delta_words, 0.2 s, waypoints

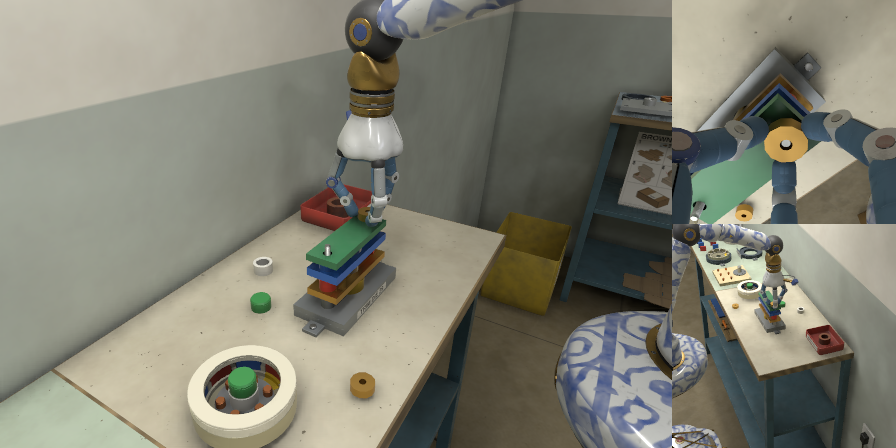R 48 308 618, 0 100 1, 96 0 -29, 27, tips 0 -21 145, 20 11 147, -18 11 146. Base. Camera 431, 0 47 88, 100 0 0

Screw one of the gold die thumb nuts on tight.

R right 0 open 10t500494501i504504499m495503500 B500500500
